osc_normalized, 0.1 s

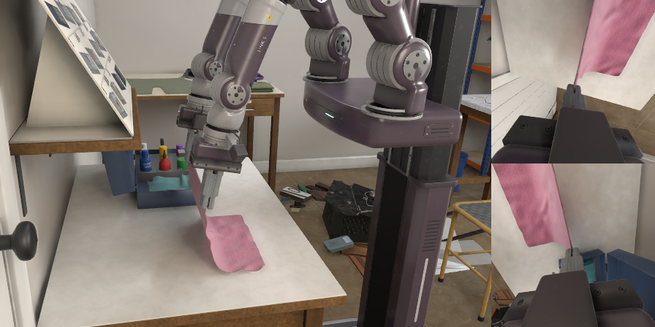R 475 -14 176, 21 9 -97, 98 -1 21, 2. L 475 246 174, 19 3 -98, -98 -1 -19, 2. Base. Camera 612 1099 574, -23 -91 -35, -97 23 3

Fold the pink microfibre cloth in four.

[0.040, 0.001, -0.045, 0.012, -0.011, 0.000, 1.00, 0.041, 0.000, -0.045, -0.010, -0.014, -0.007, 1.00, 0.000, 0.000, 0.000]
